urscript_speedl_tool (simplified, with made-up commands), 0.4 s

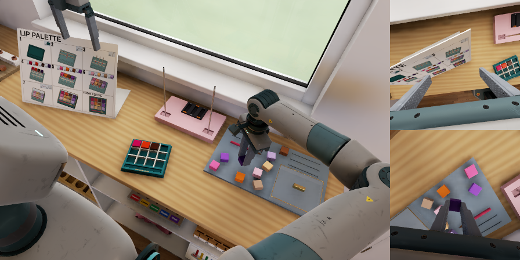R 218 738 518, 0 100 0, -33 0 95, 28. L -368 495 819, 0 100 0, 89 0 -45, 128. Base. Camera 813, 4 76 65, 100 -6 0

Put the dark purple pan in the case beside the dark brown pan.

right: speedl(in_tool([0.191, 0.114, -0.039, 0.00, -0.01, 0.38]), a=5)
right: rq_move(254)
left: speedl(in_tool([0.000, -0.001, 0.000, 0.00, 0.00, 0.00]), a=5)
left: rq_move(0)
set_base([0.000, 0.000, 0.000])
